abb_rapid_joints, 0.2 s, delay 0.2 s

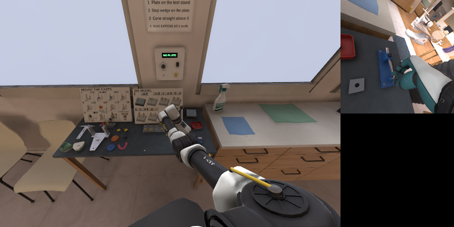R joints 49 5 33 -18 -112 143, 490 -356 65, 0 0 -100, -86 -50 0, 5, tips 11 37 124, 24 57 126, 5 56 125, -11 43 56, -22 42 51. Torso joints 458. Base. Head -26 41. Camera 69 -40 728, 68 -32 -66, -43 -90 0
MoveAbsJ [48.7,4.7,32.7,-18.4,-111.9,143.3], vmax, fine, tool0;
g_MoveTo 4.5;
Set_thumb [11.0,37.1,124.2];
Set_index [24.4,57.4,125.8];
Set_middle [5.3,55.9,124.7];
Set_ring [-10.6,43.2,56.2];
Set_little [-21.8,42.0,51.0];
Set_torso [457.7];
Set_base [0.0,0.0,0.0];
Set_head [-25.5,40.8];

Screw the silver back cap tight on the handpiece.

MoveAbsJ [47.4,4.4,34.8,-19.9,-111.8,140.5], vmax, fine, tool0;
g_MoveTo 16.2;
Set_thumb [12.2,30.6,124.6];
Set_index [24.5,64.1,125.9];
Set_middle [5.3,62.7,125.2];
Set_ring [-10.7,42.3,57.5];
Set_little [-21.1,41.0,52.0];
Set_base [0.1,-0.2,0.0];
Set_head [-25.5,40.7];
